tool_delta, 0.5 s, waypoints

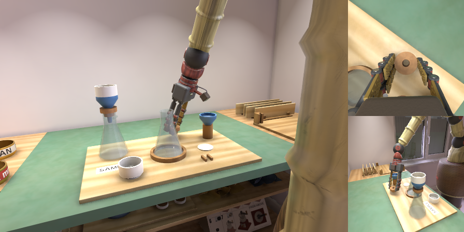R -8 246 750, -30 93 19, 53 0 85, 50. Camera 310, -1 26 96, 100 3 0

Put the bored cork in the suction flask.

R528462373491500525487
